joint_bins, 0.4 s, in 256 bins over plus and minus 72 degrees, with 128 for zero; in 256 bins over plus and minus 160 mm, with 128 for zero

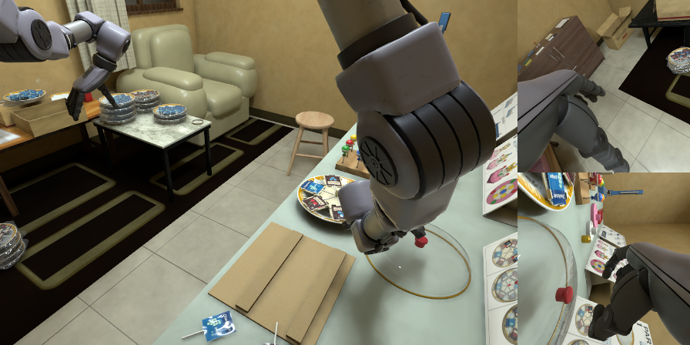R joints -35 27 68 -72 -51 89, 147 -627 112, -21 -78 -59, 89 -40 22, 26, tips 15 19 108, 23 75 110, 5 44 74, -11 40 66, -27 38 60. L joints 39 -3 52 147 105 -63, 567 236 210, 8 -2 -100, 49 -87 6, 96, tips 15 12 123, 26 -105 124, 5 -106 125, -16 -106 122, -40 -102 103. Torso joints 669. Base. Camera -368 -214 572, 84 -5 -54, -5 -100 3

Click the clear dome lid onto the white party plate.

138 126 107 114 134 144 68 128 128 128 128 128 128 128 128 128 128 128 128 128 128 128 128 128 128 128 128 128 255 128 128 128 128 128 128 128 128 128 128 128 128 128 128 128 128 128 128 128
